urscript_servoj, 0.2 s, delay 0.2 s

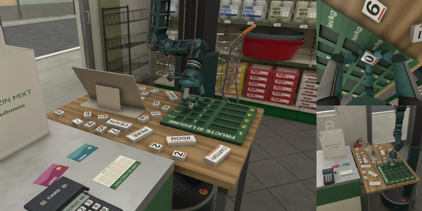R joints -99 -15 114 -38 -85 -111, 108 243 34, 0 1 -100, -87 -49 0, 32, tips 0 -26 152, 20 12 152, -21 12 152. Torso joints 811. Base. Camera 777 1031 500, -49 -76 -42, -84 54 0
servoj([-1.7313, -0.2597, 1.9944, -0.6545, -1.4751, -1.9398])
rq_move(200)
set_thumb([0.000, -0.026, 0.152])
set_index([0.020, 0.012, 0.152])
set_middle([-0.021, 0.012, 0.152])
set_torso([0.811])
set_base([0.000, 0.000, 0.0000])

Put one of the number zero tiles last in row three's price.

servoj([-1.7315, -0.2597, 1.9767, -0.6557, -1.4609, -1.9287])
rq_move(225)
set_thumb([0.000, -0.025, 0.152])
set_index([0.016, 0.009, 0.150])
set_middle([-0.017, 0.010, 0.151])
set_base([0.000, 0.000, 0.0004])
